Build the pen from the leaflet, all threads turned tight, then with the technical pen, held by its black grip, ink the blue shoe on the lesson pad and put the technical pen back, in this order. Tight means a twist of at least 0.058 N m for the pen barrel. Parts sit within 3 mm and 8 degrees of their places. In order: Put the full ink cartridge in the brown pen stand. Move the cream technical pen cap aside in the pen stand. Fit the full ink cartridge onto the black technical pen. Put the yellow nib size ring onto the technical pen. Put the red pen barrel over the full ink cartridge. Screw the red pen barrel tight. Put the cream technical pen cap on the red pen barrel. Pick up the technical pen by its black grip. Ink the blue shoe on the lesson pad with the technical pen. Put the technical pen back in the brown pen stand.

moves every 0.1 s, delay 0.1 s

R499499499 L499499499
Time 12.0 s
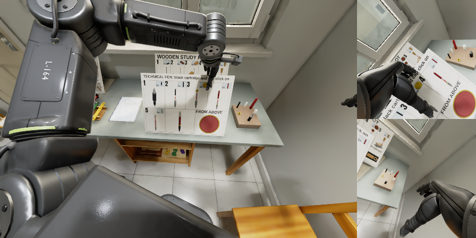C550 R612556301500600500538500592081t513490603i518589604m503590605r489590602l476588586e610503204 L532568357500600500462500408081t513510603i518411604m503410605r489410602l476412586e447515324 E523551

R499497499 L499498499
R499493499e500494502 L499493499e501494500
R499486499e500486502 L499487499e501487501
R499479499e500478502 L499479499e501479501
R499472499e500474502 L499473499e501475501
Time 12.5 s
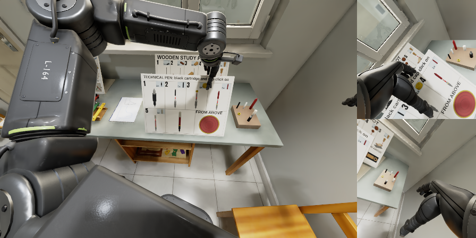C550 R612555301500600500538500592081t513490603i518589604m503590605r489590602l476588586e610502204 L532568357500600500462500408081t513510603i518411604m503410605r489410602l476412586e447514324 E523551

R499467499e499472501 L498467500e500472500
R499466499e499472501 L498466500e500472499
R498471499e500473502 L498471500e500474500
R498472500e500473502 L499472499e501475500
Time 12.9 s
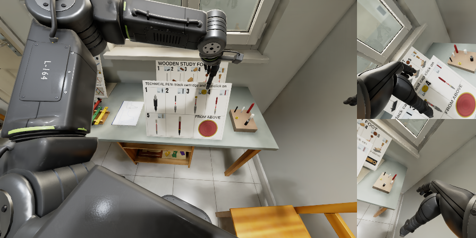C550 R612554301500600500538500592081t513490603i518589604m503590605r489590602l476588586e609501204 L532566357500600500462500408081t513510603i518411604m503410605r489410602l476412586e447513324 E523551

R498475500e500474502 L499475499e501475501
R499474500e500474502 L499474499e501475500
R499474499e500475501 L499474499e501475500
R499475499e500475501 L499475499e501476501
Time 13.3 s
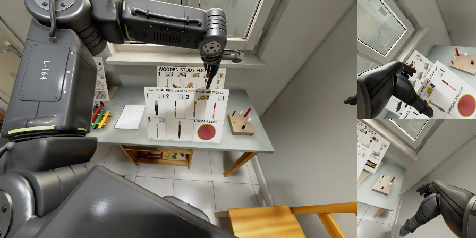C550 R612554301500600500538500592081t513490603i518589604m503590605r489590602l476588586e609501204 L532566357500600500462500408081t513510603i518411604m503410605r489410602l476412586e447513324 E523551

R499475499e500475501 L499475499e501476501
R499474499e500475502 L499475499e501476501
R499475499e500475502 L499475500e501476501
R498474499e500475502 L499475500e501476501
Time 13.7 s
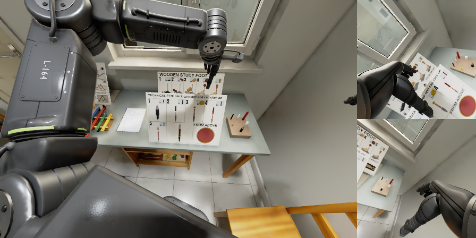C550 R612554301500600500538500592081t513490603i518589604m503590605r489590602l476588586e609501204 L532566357500600500462500408081t513510603i518411604m503410605r489410602l476412586e447514324 E523551

R498475499e500475502 L499475499e501476501
R498475499e500475502 L498476499e501476501
R499479499e501475502 L498479499e501477501
R499486499e501481502 L498486499e501483501
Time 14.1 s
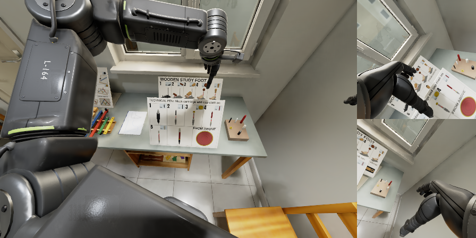C550 R612554301500600500538500592081t513490603i518589604m503590605r489590602l476588586e609501204 L532566357500600500462500408081t513510603i518411604m503410605r489410602l476412586e447514324 E523551

R499493499 L499493499
hold
hold
hold
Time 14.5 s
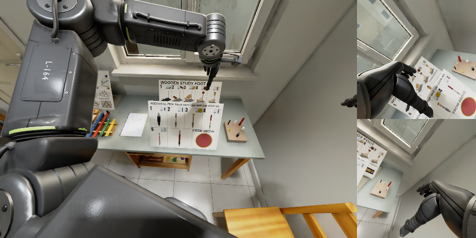C550 R612556301500600500538500592081t513490603i518589604m503590605r489590602l476588586e610503204 L532568357500600500462500408081t513510603i518411604m503410605r489410602l476412586e447515324 E523551

hold
B502501501
B508503506
B519507513
B530511520
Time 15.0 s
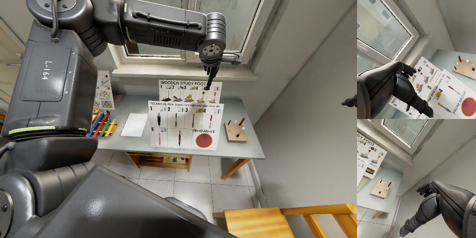C550 R612555301500600500538500592081t513490603i518589604m503590605r489590602l476588586e610503208 L532567358500600500462500408081t513510603i518411604m503410605r489410602l476412586e447515327 E523551

B540515526
B547518531
B551521535
B552521535
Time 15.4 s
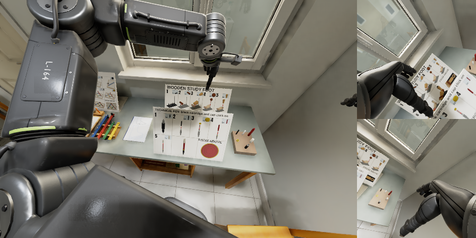C550 R612556302500600500538500592081t513490603i518589604m503590605r489590602l476588586e609502210 L532568358500600500462500408081t513510603i518411604m503410605r489410602l476412586e446515327 E523551

B550520534
B545518531
B538515526
B529511520
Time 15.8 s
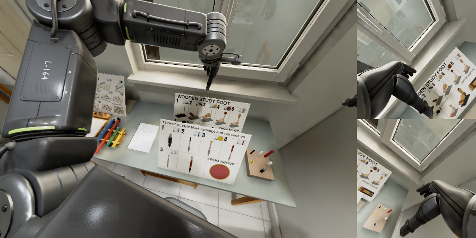C551 R612555301500600500538500592081t513490603i518589604m503590605r489590602l476588586e610503206 L532568357500600500462500408081t513510603i518411604m503410605r489410602l476412586e446515325 E523551

B518507512
hold
hold
hold
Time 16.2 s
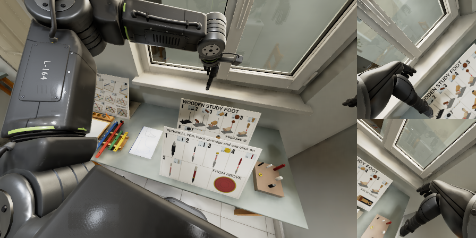C551 R612555300500600500538500592081t513490603i518589604m503590605r489590602l476588586e610503202 L532568356500600500462500408081t513510603i518411604m503410605r489410602l476412586e447515322 E523551

hold
hold
hold
hold
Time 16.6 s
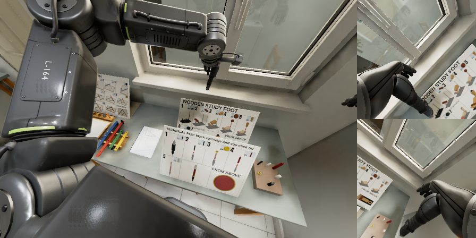C550 R612556301500600500538500592081t513490603i518589604m503590605r489590602l476588586e610503205 L532568357500600500462500408081t513510603i518411604m503410605r489410602l476412586e447515325 E523551

hold
hold
hold
hold
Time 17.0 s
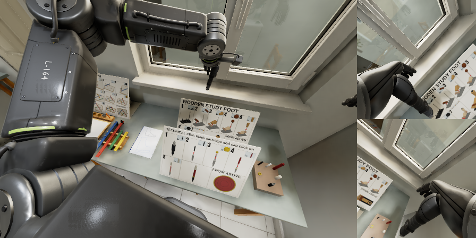C550 R612555301500600500538500592081t513490603i518589604m503590605r489590602l476588586e610503204 L532567357500600500462500408081t513510603i518411604m503410605r489410602l476412586e447515324 E523551

hold
E496500
E479502
E450504
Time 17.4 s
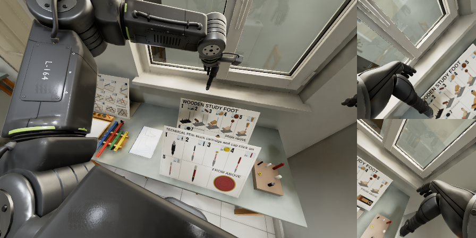C550 R611555302500600500538500593081t513490603i518589604m503590605r489590602l476588586e610503205 L531568357500600500462500407081t513510603i518411604m503410605r489410602l476412586e447515324 E523551

E415507
E383509
E362510
E355511
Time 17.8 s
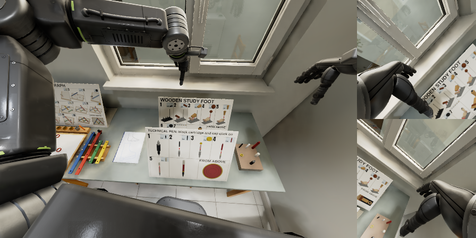C552 R581555336500600500504500600081t513490603i518589604m503590605r489590602l476588586e612502244 L486567361500600500496500400081t513510603i518411604m503410605r489410602l476412586e419515301 E503552

E362511
E383509
E415507
hold
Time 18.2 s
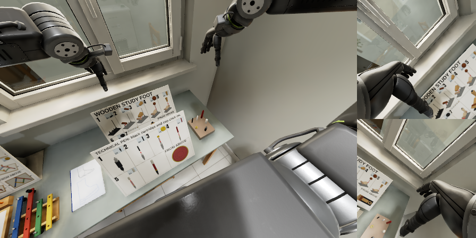C554 R514554364500600500450500587081t513490603i518589604m503590605r489590602l476588586e589501303 L421566334500600500550500413081t513510603i518411604m503410605r489410602l476412586e395514247 E471555

hold
hold
hold
hold
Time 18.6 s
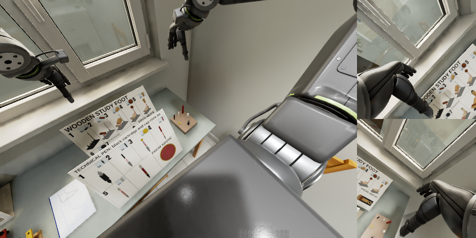C555 R498554364500600500440500580081t513490603i518589604m503590605r489590602l476588586e580501313 L409566324500600500560500420081t513510603i518411604m503410605r489410602l476412586e394514235 E464555

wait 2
R501499499
R506501502500501501500
R516505509500503501500
R530513518501506503500
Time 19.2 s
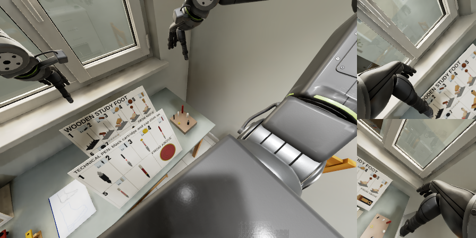C555 R500555366499600500441500581081t513490603i518589604m503590605r489590602l476588586e582503313 L409566324500600500560500420081t513510603i518411604m503410605r489410602l476412586e394514235 E464555

R543523525500508503500e527528499
R552536528499510504500e532539500
R555552527498509504500e534550501
R550568523e532561504
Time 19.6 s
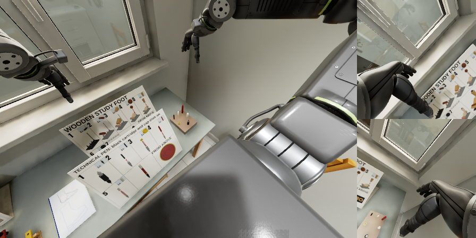C555 R516565375494600499450498587081t513490603i518589604m503590605r489590602l476588586e593515313 L409566324500600500560500420081t513510603i518411604m503410605r489410602l476412586e394514235 E464555

R537582516500499499500e525571508
R518591508501491495500e514576513
R495594499503484493500e502579519
R472591491506477491500e489579523
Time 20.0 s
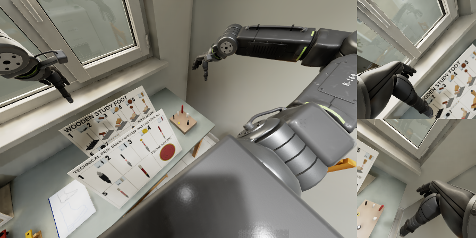C555 R525595380496600499444499583081t513490603i518589604m503590605r489590602l476588586e599540316 L409566324500600500560500420081t513510603i518411604m503410605r489410602l476412586e394514235 E464555

R453583483508473490500e478573525
R440570477510470490500e468561527
R435556475511469491500e462549527
R438540475512471492500e462536524
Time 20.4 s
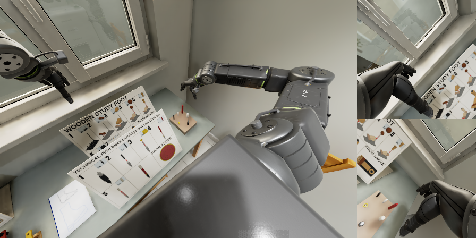C555 R508621374507599509420500560081t513490603i518589604m503590605r489590602l476588586e590562325 L409566324500600500560500420081t513510603i518411604m503410605r489410602l476412586e394514235 E464555

R448528478511475493500e466527519
R461518482509481495500e474516514
R477510488506488497500
R489503493
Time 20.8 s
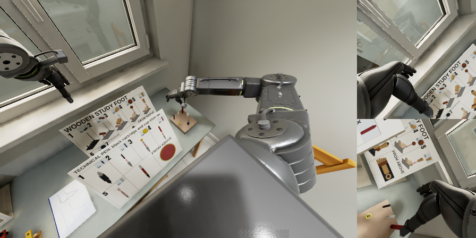C555 R493630369510597522408500538081t513490603i518589604m503590605r489590602l476588586e581569330 L409566324500600500560500420081t513510603i518411604m503410605r489410602l476412586e394514235 E464555

hold
hold
R500499499
hold
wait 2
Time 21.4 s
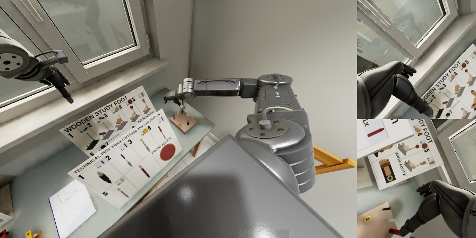C555 R492630368509597523407500537081t513490603i518589604m503590605r489590602l476588586e580570330 L409566324500600500560500420081t513510603i518411604m503410605r489410602l476412586e394514235 E464555

R500499498
hold
R500498498
hold
R500499498
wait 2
Rm500498500
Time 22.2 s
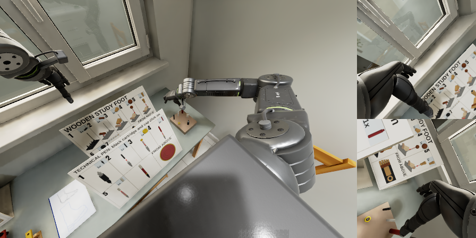C555 R492630368509597523407500537081t513490603i518589604m503590605r489590602l476588586e580570330 L409566324500600500560500420081t513510603i518411604m503410605r489410602l476412586e394514235 E464555

Ri498500500m500483498r500489501l500497502
Ri496500500m500460486r500467495l501480506
Ri496500500m501453466r501449473l505453495
Ri497500500m502468462r502458459l506449470
Rm501487473r502480461l504469461
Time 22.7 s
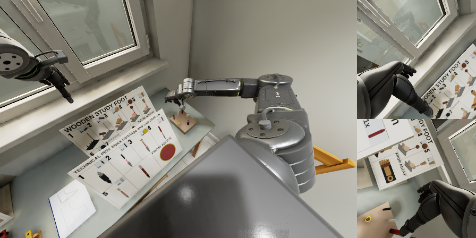C555 R492630368509597523407500537063t513490603i514589604m504542581r490544586l480550588e580570330 L409566324500600500560500420081t513510603i518411604m503410605r489410602l476412586e394514235 E464555

Rr501495482l501493471
Rr500500496l500500490
Rt500501500i500499500r500500497l500501496
R500504499t500506501i500494501
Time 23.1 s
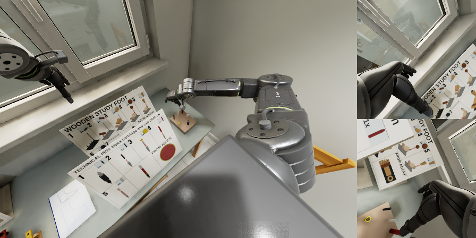C555 R492630368509597523407500537060t513490603i513589604m505536563r491533559l482532552e580570330 L409566324500600500560500420081t513510603i518411604m503410605r489410602l476412586e394514235 E464555

R500511498t500511501i500489501
R500522498t500515501i500485501
R500530498t500513500i500486500
R500531499t500512500i500487500
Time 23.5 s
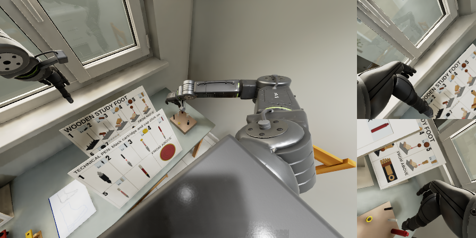C555 R492635368509597523407500537040t513503605i513574605m505536563r492533556l482533550e579572330 L409566324500600500560500420081t513510603i518411604m503410605r489410602l476412586e394514235 E464555

R500526498t500513500i500488500
R500516499t500512500i500488500
R500508498t500509500i500495500
Rt500502500i500495500
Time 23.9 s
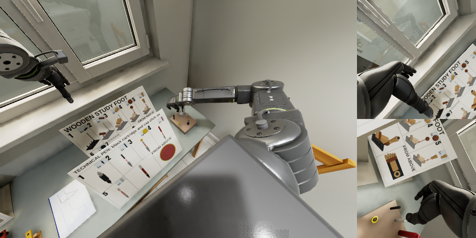C555 R492643368509597523407500537018t513517605i513559605m505536563r492533556l482533550e578576329 L409566324500600500560500420081t513510603i518411604m503410605r489410602l476412586e394514235 E464555

Rt500503500
Rt500504499i500495499m500501499
Rt500501500i500499500
Rt500504499i500496499
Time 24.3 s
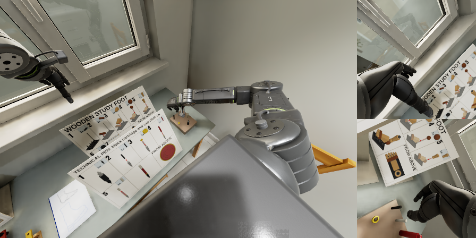C555 R492644368509597523407500537012t513522604i513555605m505536562r492533556l482533550e578576329 L409566324500600500560500420081t513510603i518411604m503410605r489410602l476412586e394514235 E464555

Rt501515496i502486496m500500498r500500498l501500498
Rt500501500i500499500m500500501r500500499l501500500
Ri499505501
Rr500500501l500500501
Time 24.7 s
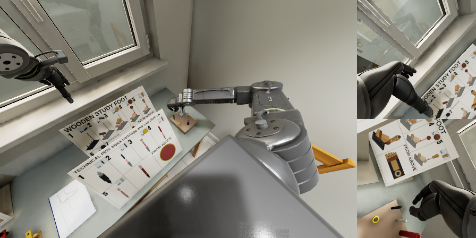C555 R492644368509597523407500537003t513528603i514550604m505537562r492533555l482533550e578576329 L409566324500600500560500420081t513510603i518411604m503410605r489410602l476412586e394514235 E464555

Ri499504501
hold
hold
R500501499500496500500
R500504499500489500500
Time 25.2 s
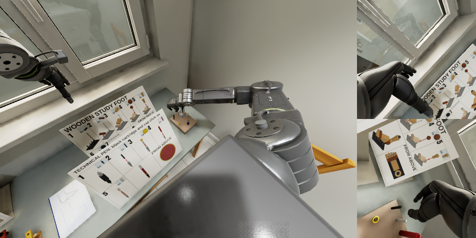C555 R492644368509597523407500537011t513523604i513556605m505537563r492533556l482533550e578576329 L409566324500600500560500420081t513510603i518411604m503410605r489410602l476412586e394514235 E464555

R501507499500483501500
R501508499500479501500
R501509498500478500500
R500509498500478500500
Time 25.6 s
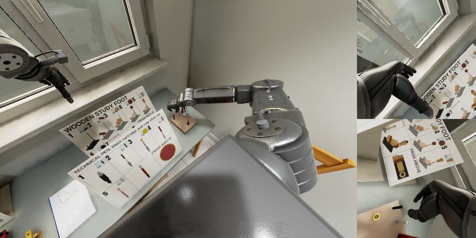C555 R492646368504597524402500517011t513523604i513556605m505537563r492533556l482533550e577574330 L409566324500600500560500420081t513510603i518411604m503410605r489410602l476412586e394514235 E464555

R500509498500478500500
R500508499500478500500
R501508500500478500500
R501509499500479500500
